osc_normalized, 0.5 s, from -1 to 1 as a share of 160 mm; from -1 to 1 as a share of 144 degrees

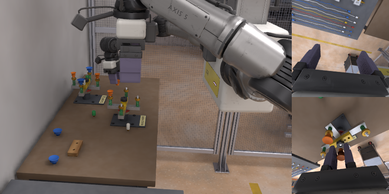R 454 -367 1054, -14 8 -99, -49 -87 0, 20. L 380 440 1387, 0 0 -100, 0 -100 0, 94. Base. Camera 379 1058 1592, -5 -92 -40, -100 4 4

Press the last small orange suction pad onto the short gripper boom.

[-0.536, 0.198, -0.161, 0.000, -0.001, 0.144, 0.99, 0.000, 0.000, 0.000, 0.000, 0.000, 0.000, -1.00, 0.000, 0.000, 0.000]
